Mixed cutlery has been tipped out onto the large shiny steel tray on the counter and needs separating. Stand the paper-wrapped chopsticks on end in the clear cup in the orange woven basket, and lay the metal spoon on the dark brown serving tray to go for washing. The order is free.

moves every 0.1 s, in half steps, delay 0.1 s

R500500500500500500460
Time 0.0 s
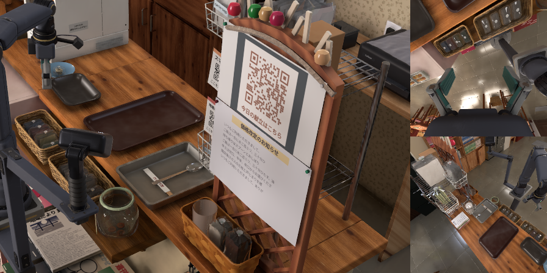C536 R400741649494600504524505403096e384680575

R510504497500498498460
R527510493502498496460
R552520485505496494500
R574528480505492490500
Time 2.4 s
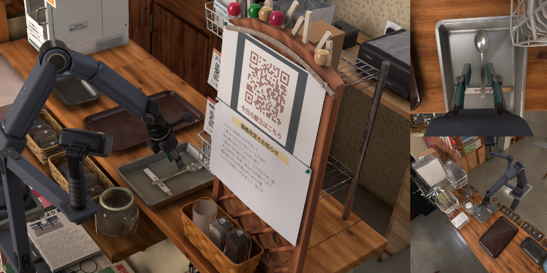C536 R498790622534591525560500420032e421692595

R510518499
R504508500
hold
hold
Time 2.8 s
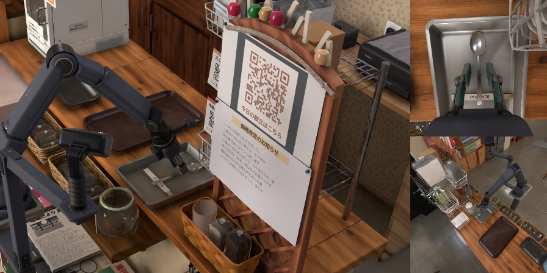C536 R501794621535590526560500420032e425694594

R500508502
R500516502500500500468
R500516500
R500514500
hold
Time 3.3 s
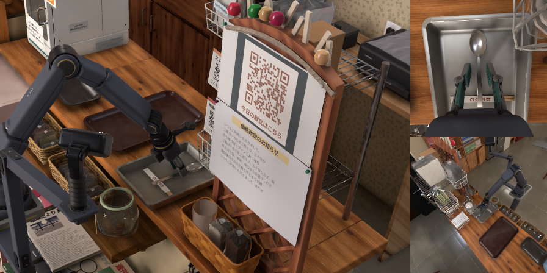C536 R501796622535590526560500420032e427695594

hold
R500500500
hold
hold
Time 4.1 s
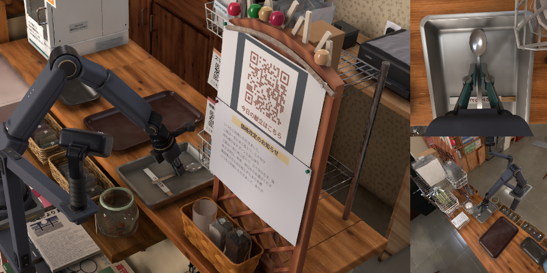C536 R501796622535590526560500420007e426695594

R494440516
R492454517
R492472515
R495488510
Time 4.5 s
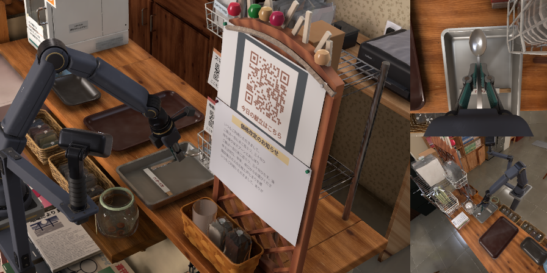C536 R499784624535590526560500420007e419691595

hold
R500500500
hold
R500498504
R492496517500504500500
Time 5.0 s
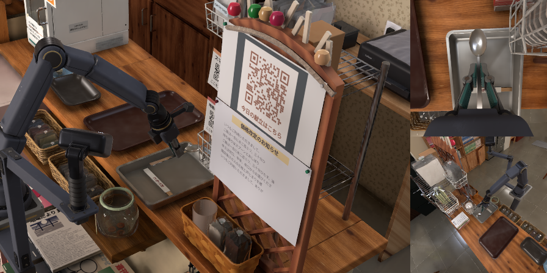C536 R498783626535590526560500420007e418690595

R485492533500508500500
R474490554500512500500
R464488575500516500500
R457490584500520500500
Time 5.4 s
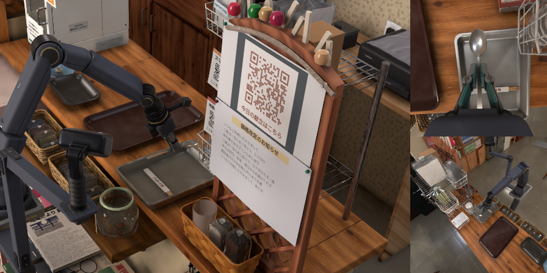C536 R495781633536590524555500417007e415690599

R455494588500520500500e453510562
R457498588500518498500
R457500590500518498500
R457508588502520498500
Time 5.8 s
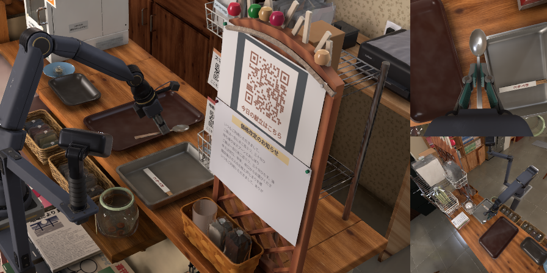C536 R487780650539590519544499410007e405692612

R457514586502520498500
R457524584502520498500
R462534580502518498500
R467544569502516498500
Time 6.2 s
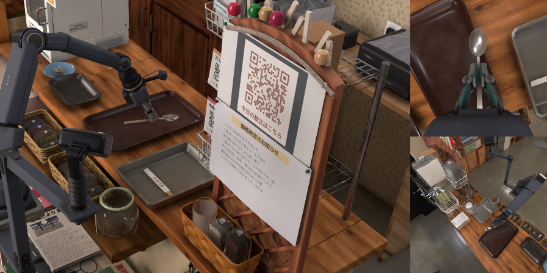C536 R476783671543589512528499404007e396700626

R474550554502516498500
R482546534502512498500
R492534515500506498500
R498522504
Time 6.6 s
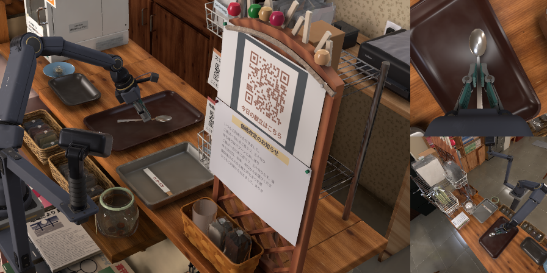C536 R470793684546589507516500401007e391710638

R500516502500502502519
R500510500
R500506500500500500500
R500504498
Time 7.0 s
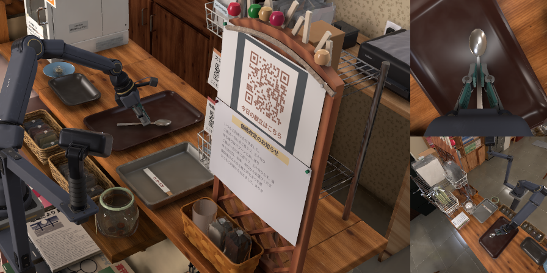C536 R470797684546589507515500401007e392713639

hold
R500500500
hold
hold
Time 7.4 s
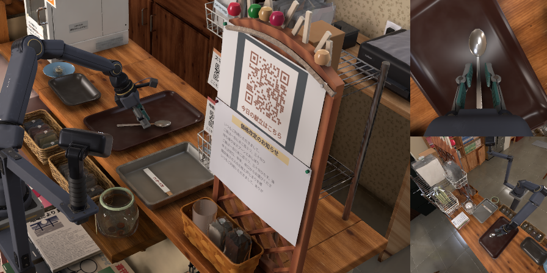C536 R470797684546589507515500401026e392713639

hold
R503482494502500500510
R506464483504502502500
R510454463507510511500
R516450445512520517500
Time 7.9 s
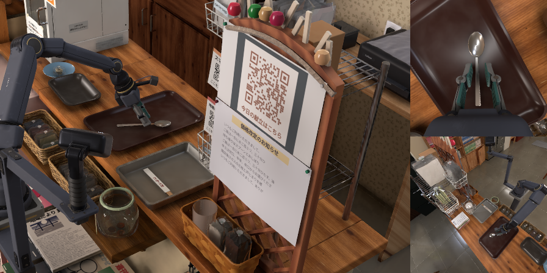C536 R470793683545589508514501401027e392710637

R519454436516524520500
R522462428516524522500
R522470424516524522500
R524476420514524522500
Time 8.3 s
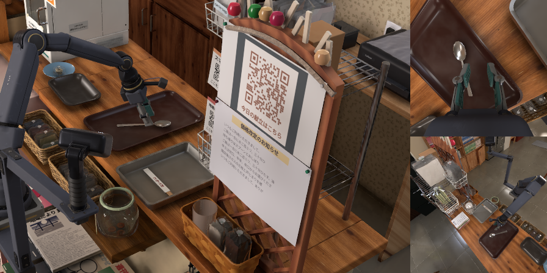C536 R474783669533594511497513401036e398699625

R524482420512524523500e528480461
R525486418512526523500
R525490418510526523500
R525492418510524523500
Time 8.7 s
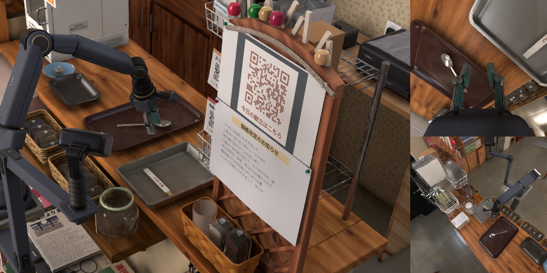C536 R479779653521596516478521405036e405694615

R525496418510524523500
R525500418508526523500
R525504416506526525500
R525510418506524525500
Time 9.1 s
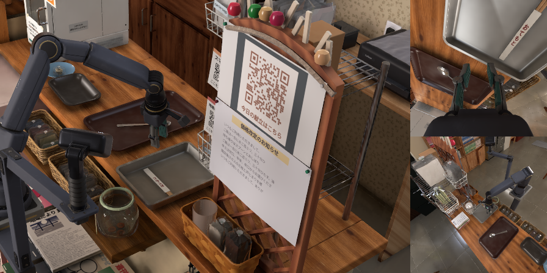C536 R485778634507597521456522413036e414694609

R525514418506524525500
R522520420504526524500
R522530424501526526500
R522538428501524526500
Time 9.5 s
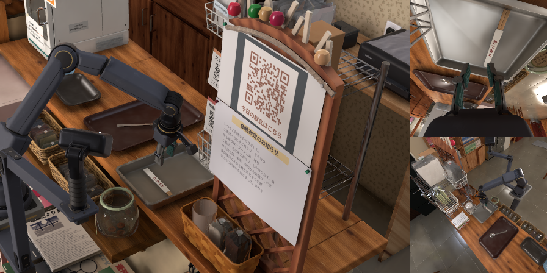C536 R490780616493596526436515425036e426698604

R516542441502520522500e559546490
R512544459500516518500e547542493
R508538477499510510500e531530495
R503528488500506504500
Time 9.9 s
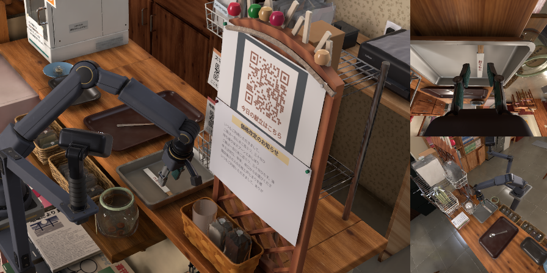C536 R494790601479593530422502438036e440708601

R500516496
hold
hold
hold
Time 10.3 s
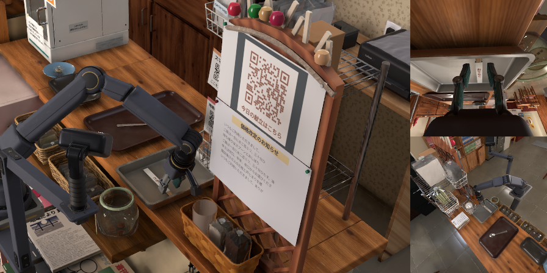C536 R495794599478593530420500440036e442711601

R500508500
R500516500500502500464
R500518500
R500514500
hold
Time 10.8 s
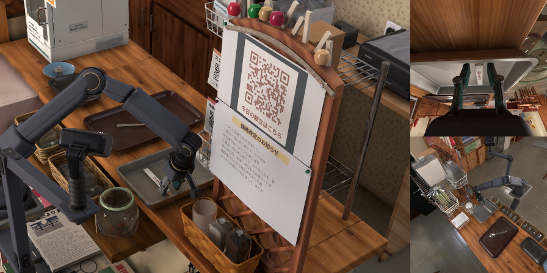C536 R495796599478593530419500441036e443712601

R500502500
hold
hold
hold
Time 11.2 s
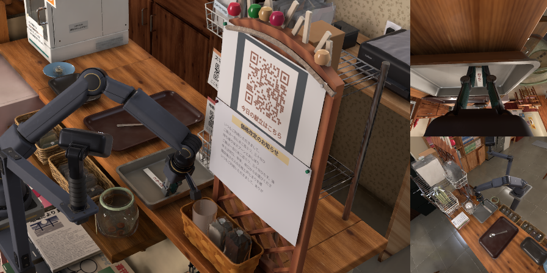C536 R495798599478593530419500441013e443712601

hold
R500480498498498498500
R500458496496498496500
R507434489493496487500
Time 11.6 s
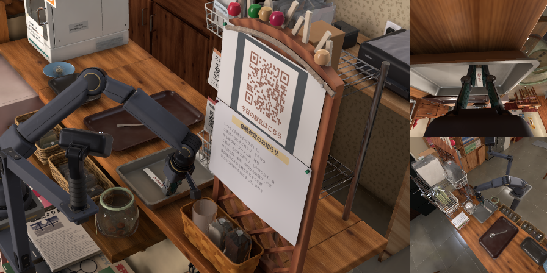C536 R495796599478593530420500440012e442711601

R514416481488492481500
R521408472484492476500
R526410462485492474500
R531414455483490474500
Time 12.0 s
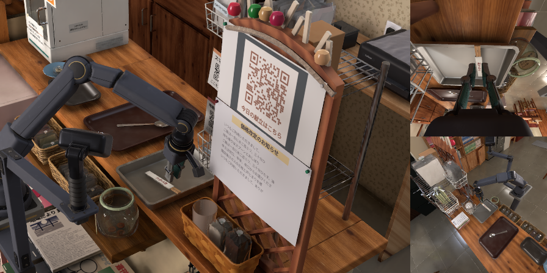C536 R497781596488597523423505437013e434702600

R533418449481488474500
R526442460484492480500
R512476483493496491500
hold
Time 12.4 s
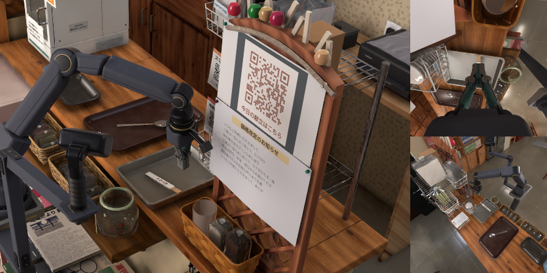C536 R504761585507599508430511430000e428697597

hold
R495512508502500504536
R490528517503502508500
R485546531505504513500
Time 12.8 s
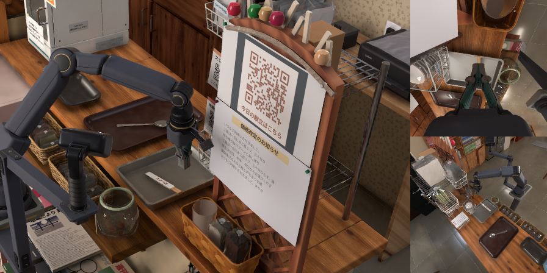C536 R504762585507599508430511429000e428697598

R480562540508504517500
R478572540508504519500
R480572536508504519500
R485562529506504517500
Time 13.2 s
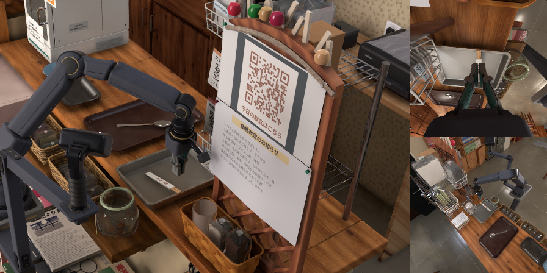C536 R500775593495599513427505432005e432701601

R488550519505504515500
R493536509505502509500
R498524504504500504500
R500512502
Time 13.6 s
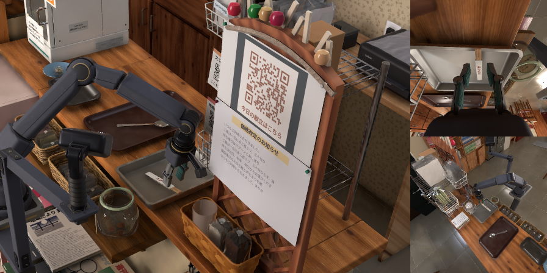C536 R497786597485597517425500434036e437706602

hold
hold
R500500500
R500502500
R502508498500502502500
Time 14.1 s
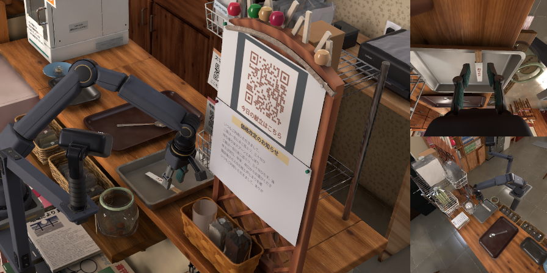C536 R497788598485597518425500434036e438707602

R503514494502502502464
R502516496
R502514498
R500508498
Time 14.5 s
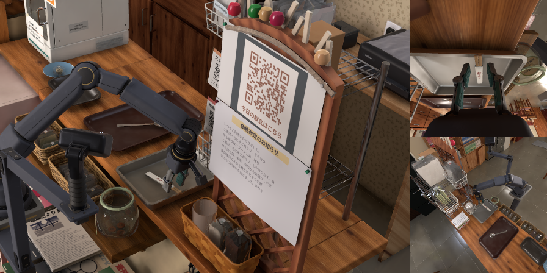C536 R498791597484597519425500434036e439708602

hold
R500500500
hold
hold
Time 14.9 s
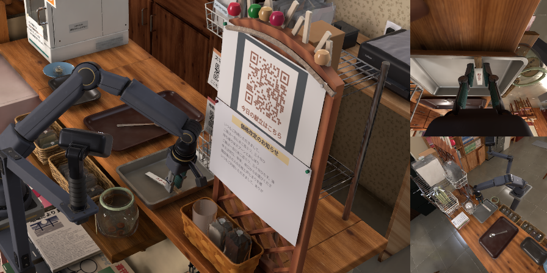C536 R498792597484597519425500434016e439708602

hold
R500482498
R500460496498498496500
R507434491493494487500
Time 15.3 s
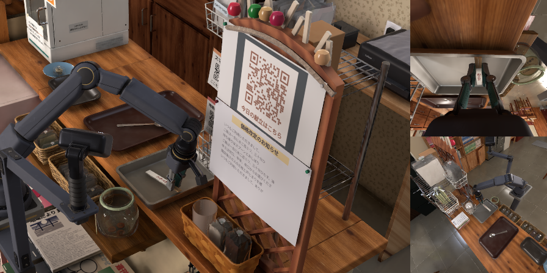C536 R498790597484597519425500434012e439708602

R512416485490490481500e458462502
R519408474488488477500e458464498
R524410462487488474500
R529414453485488474500
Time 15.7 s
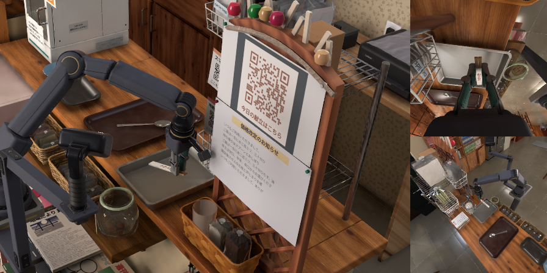C536 R501770592499599510430506428012e431700601

R533420449485488474500
R536428445483488472500
R536436443481488472500
R536442443481486474500
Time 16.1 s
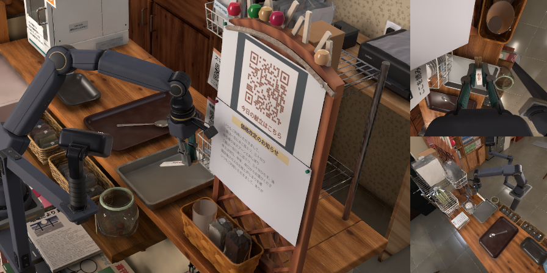C536 R508753580519598499439510421012e425695597

R536450443481486474500
R538458444481488474500
R538466444479488474500
R538474446479488474500
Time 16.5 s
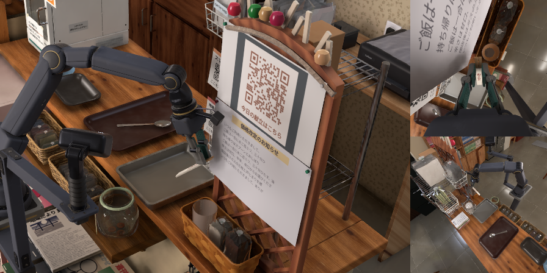C536 R517742567538591487450509414012e423692594

R537482450478490476500
R535492457478490478500
R532500465482492480500
R523506476487494487500
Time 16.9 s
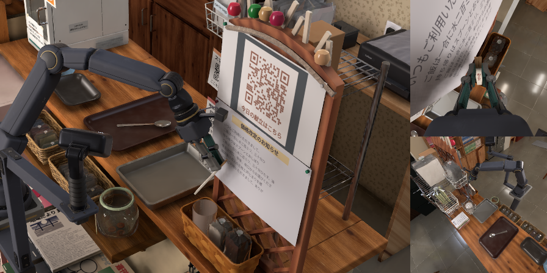C536 R525739557555580477458503409012e422692592

R513508487491496491500
R507504495
R502502500
hold
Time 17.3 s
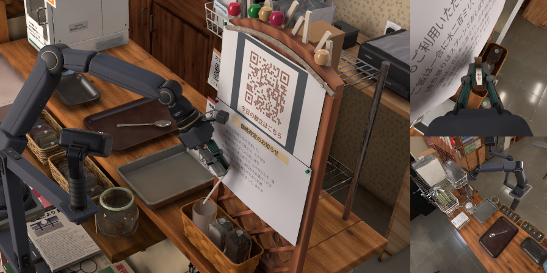C536 R527740554560575474461500408012e422692592

hold
R496518502498500496500
R492538503497500494500
R489558505495500489500
